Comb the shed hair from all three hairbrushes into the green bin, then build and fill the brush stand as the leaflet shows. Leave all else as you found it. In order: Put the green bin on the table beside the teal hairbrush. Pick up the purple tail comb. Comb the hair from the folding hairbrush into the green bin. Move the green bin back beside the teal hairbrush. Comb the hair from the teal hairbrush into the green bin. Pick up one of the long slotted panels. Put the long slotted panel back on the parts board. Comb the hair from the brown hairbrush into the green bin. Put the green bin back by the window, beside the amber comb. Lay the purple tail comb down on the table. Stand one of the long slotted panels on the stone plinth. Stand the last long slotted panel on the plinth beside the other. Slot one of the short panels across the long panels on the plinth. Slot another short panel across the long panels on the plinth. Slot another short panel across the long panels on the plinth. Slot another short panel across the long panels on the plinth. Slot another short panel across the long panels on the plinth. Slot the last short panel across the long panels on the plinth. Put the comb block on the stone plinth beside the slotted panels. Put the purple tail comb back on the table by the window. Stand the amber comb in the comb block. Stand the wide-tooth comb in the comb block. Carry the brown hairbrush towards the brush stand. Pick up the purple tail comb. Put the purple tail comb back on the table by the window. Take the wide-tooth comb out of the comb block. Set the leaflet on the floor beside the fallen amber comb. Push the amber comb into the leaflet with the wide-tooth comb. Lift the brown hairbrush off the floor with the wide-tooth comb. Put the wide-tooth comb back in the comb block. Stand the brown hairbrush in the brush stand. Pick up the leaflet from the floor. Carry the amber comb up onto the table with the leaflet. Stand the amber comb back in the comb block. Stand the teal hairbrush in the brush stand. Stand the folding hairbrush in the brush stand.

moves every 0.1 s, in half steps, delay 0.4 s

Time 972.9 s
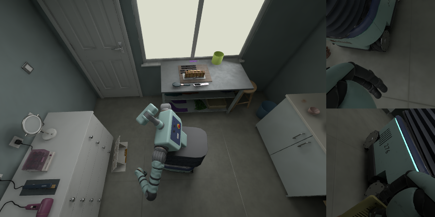C555 R481953466498599489573493432000t512533604i518544605m503546605e498847484 L429910308470587460444450434030t513482604i518440605m503439605e463819264

R500500500
hold
hold
R500496500
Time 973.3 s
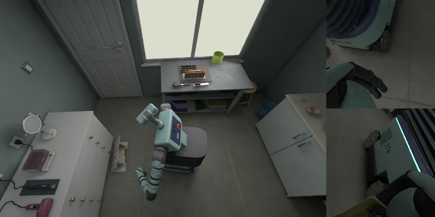C555 R481954466498599488573493432000t512533604i518544605m503546605e497848483 L429910308470587460444450434030t513482604i518440605m503439605e463819264

R500494500
R500492500
R501490501
R501492501
R500494500
